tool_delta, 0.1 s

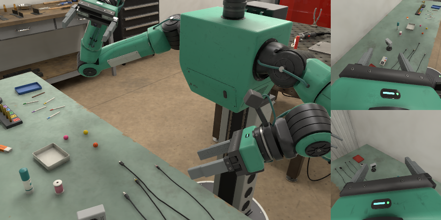R -228 223 833, -23 33 -92, -95 -28 13, 110. L 70 381 442, -86 49 16, 31 24 92, 76. Camera 724, 0 51 86, 100 0 0

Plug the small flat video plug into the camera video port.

R500500500500500500500 L501538539492497502495
